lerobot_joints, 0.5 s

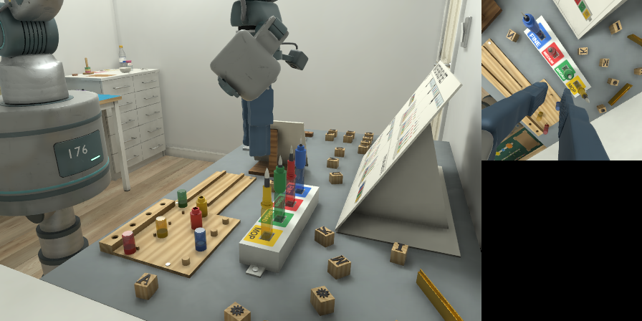R joints 10 52 69 0 59 134, 713 -120 165, 1 -1 -100, 59 -81 1, 26. Torso joints 250. Base. Camera 915 -613 336, -40 85 -34, 91 42 -2
{"j1.pos": 9.9, "j2.pos": 52.1, "j3.pos": 68.6, "j4.pos": -0.3, "j5.pos": 58.6, "j6.pos": 134.1, "grip.pos": 29, "t1.pos": 250.4, "forward.pos": 0.0, "left.pos": 0.0, "turn_left.pos": 0.0}

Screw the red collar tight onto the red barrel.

{"j1.pos": 11.1, "j2.pos": 47.3, "j3.pos": 81.5, "j4.pos": 0.2, "j5.pos": 50.6, "j6.pos": 72.2, "grip.pos": 29, "t1.pos": 250.4, "forward.pos": 0.2, "left.pos": -0.2, "turn_left.pos": 0.0}
